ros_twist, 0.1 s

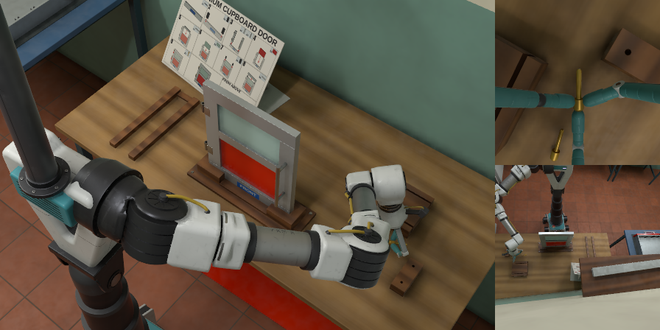R 578 -496 12, 8 -16 -98, -99 9 -9, 11, tips 0 -10 167, 11 7 168, -10 6 166. Base. Camera -401 -690 1569, 51 34 -79, 55 -83 0

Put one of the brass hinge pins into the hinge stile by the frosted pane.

twist: {linear: {x: 0.046, y: -0.021, z: 0.249}, angular: {x: -0.24, y: -0.18, z: -0.73}}
gripper: {position: 0.000}
thumb: {thumb_x: 0.000, thumb_y: 0.000, thumb_z: 0.000}
index: {index_x: 0.000, index_y: 0.000, index_z: 0.000}
middle: {middle_x: 0.000, middle_y: 0.000, middle_z: 0.000}
cmd_vel: {linear: {x: 0.000, y: 0.000}, angular: {z: 0.00}}
